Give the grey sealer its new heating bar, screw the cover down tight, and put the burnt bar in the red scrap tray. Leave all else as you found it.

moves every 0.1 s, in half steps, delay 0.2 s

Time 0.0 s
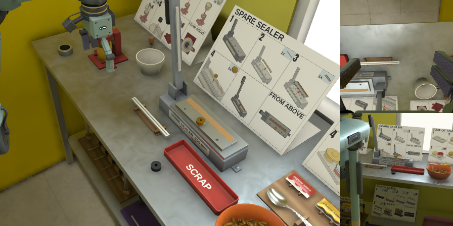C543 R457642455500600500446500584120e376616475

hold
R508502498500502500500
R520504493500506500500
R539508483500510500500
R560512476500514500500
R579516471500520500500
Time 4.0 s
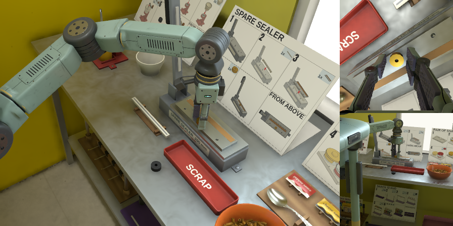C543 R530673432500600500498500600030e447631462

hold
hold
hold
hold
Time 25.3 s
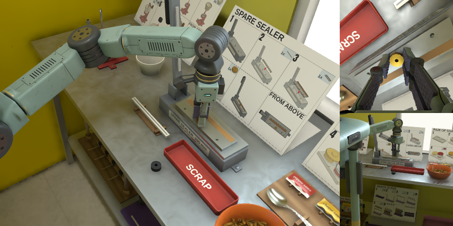C543 R530672432500600500498500600024e448637463

R500502500
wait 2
R500502500500454500500
R500502500500408500500
R500502500499386502500
R500502500499386502500
R500502500500384500500
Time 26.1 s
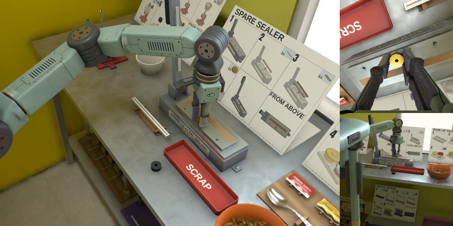C543 R530672432501600500457500590024e448635463

R500502500500386500500
R500502500499388502500
R500502500499388502500
R500502500500386500500
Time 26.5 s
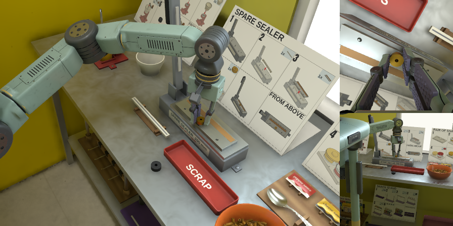C543 R530672432500600500404500528024e447632462

R498502499500388500500
R498502499500386500500
R498502499500384500500
R498502499500384500500
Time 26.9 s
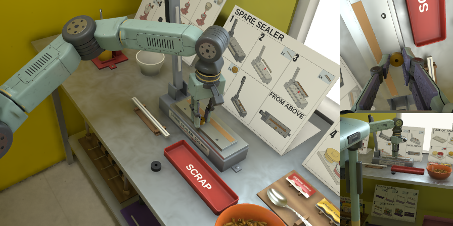C543 R530672432500600500414500449024e446628461

R498502499500386500500e497492498
R498502499500386500500
R501502498500386500500e499496497
R501502498500386500500e503508502
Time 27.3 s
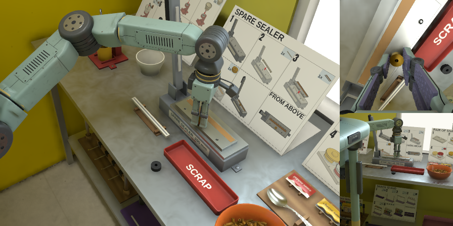C543 R530672432500600500480500402024e445625460

R501502498498386499500
R501502498498384499500e499502502
R501502498500386500500e502506501
R501502498499388502500
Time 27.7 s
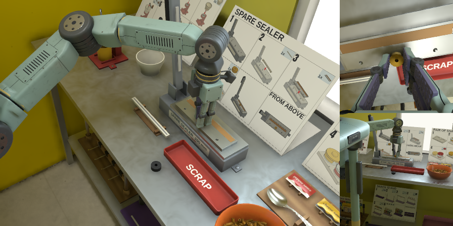C543 R530672432500600500560500420024e445625460

R501502498498386499500e500498500
R501502498500386500500e500502500
R501502498500388500500
R500502500500390500500
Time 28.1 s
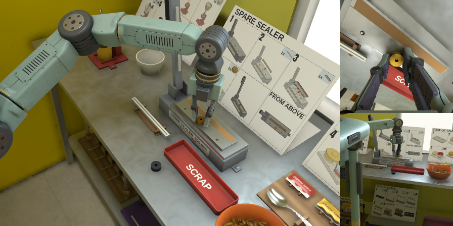C543 R530672432500600500600500490024e445625460

R502502501500398500511
R502502501500430500500
R500500500500470500500
hold
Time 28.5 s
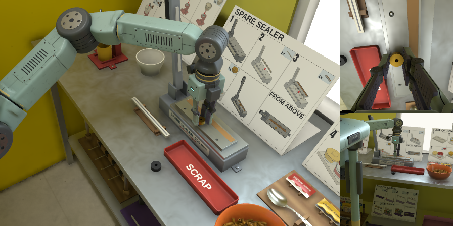C543 R530672432500600500579500561027e444621459

R500500500
hold
hold
R500500500500546500500
R500500500500592500500
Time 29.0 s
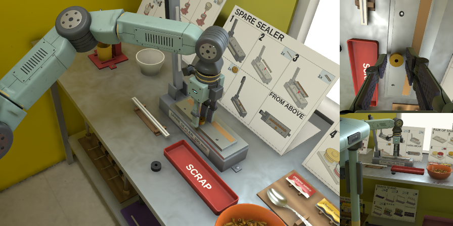C543 R530672432500600500575500566035e444621459

R500500500500612500500
R500500500500612500500
R500500500500616500500
R500500500500616500500
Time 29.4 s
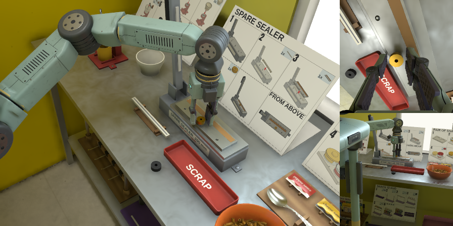C543 R530672432500600500600500499035e445625460

R500500500500614500500
R500500500500612500500
R500502500501612498500
R500500500501614498500
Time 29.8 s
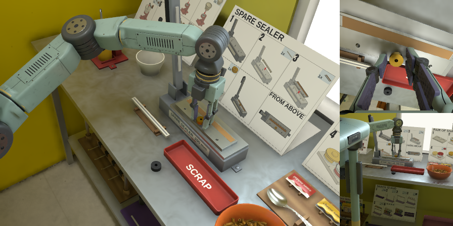C543 R530672432500600500566500425035e446630462

R500500500500616500500
R501500498500616500500
R500500500500616500500
R500500500502614501500
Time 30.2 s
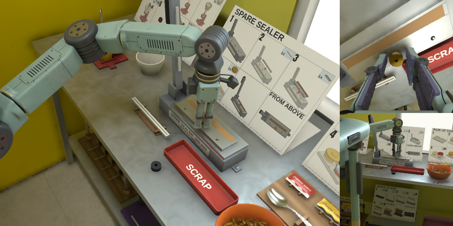C543 R530672432500600500489500401035e447633462

R500500500501614498500
R500500500501616498500e499498502
R499500502500616500500
R500500500500616500500
